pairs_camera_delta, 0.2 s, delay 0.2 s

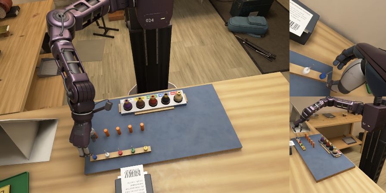R -184 171 636, 6 60 80, -18 79 -58, 32, tips 13 17 104, 19 62 106, 6 61 105, -9 34 55, -18 33 50. Base. Camera 719, -6 -59 -81

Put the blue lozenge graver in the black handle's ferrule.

position x=-5 y=+18 z=+5 rotation rx=-0.5 ry=+0.0 rz=+0.1 grip=+1 thumb thumb_x=+0 thumb_y=+0 thumb_z=+0 middle middle_x=+0 middle_y=+0 middle_z=+0 ring ring_x=+0 ring_y=+0 ring_z=+0 little little_x=+0 little_y=+0 little_z=+0 | base forward=+0 left=+0 turn_left=+0.0
